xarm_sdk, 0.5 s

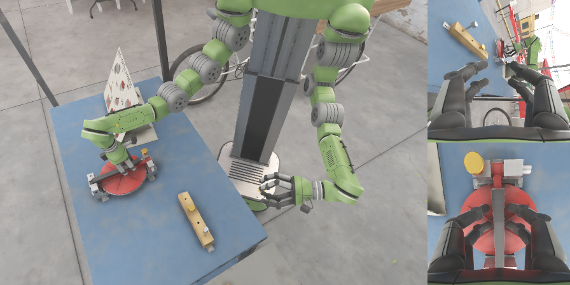R 551 -485 883, -14 14 -98, 70 71 0, 28, tips 18 -23 146, 18 22 147, -18 22 147, -18 -22 147. L 576 57 1011, 15 -95 -28, -30 -31 90, 36, tips 18 26 147, 18 -26 147, -18 -26 147, -18 26 147. Base. Camera 1004 -30 1768, -60 -14 -79, -27 96 4
right.set_servo_cartesian([551.1, -485.2, 883.4, 179.7, -11.6, 135.4])
right.set_gripper_position(192)
right.move_thumb(18.4, -22.6, 146.1)
right.move_index(18.4, 21.9, 146.5)
right.move_middle(-18.4, 21.9, 146.7)
right.move_ring(-18.4, -21.9, 146.7)
left.set_servo_cartesian([575.7, 57.1, 1011.2, 107.0, -19.5, 3.4])
left.set_gripper_position(244)
left.move_thumb(18.0, 26.2, 147.0)
left.move_index(18.4, -26.1, 146.8)
left.move_middle(-18.4, -26.2, 146.8)
left.move_ring(-18.4, 26.2, 147.0)
base.move(0.0, 0.0, 0.0)

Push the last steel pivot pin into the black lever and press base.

right.set_servo_cartesian([551.6, -485.6, 890.9, 179.7, -11.6, 135.4])
right.set_gripper_position(246)
right.move_thumb(18.4, -26.3, 146.0)
right.move_index(18.4, 26.4, 146.5)
right.move_middle(-18.4, 26.4, 146.6)
right.move_ring(-18.4, -26.4, 146.7)
left.set_servo_cartesian([575.7, 56.9, 1011.2, 106.9, -19.5, 3.5])
left.set_gripper_position(243)
left.move_thumb(18.1, 26.1, 147.1)
left.move_index(18.4, -25.8, 147.1)
left.move_middle(-18.4, -26.9, 146.9)
left.move_ring(-18.4, 27.0, 147.1)
base.move(0.0, 0.2, 0.0)
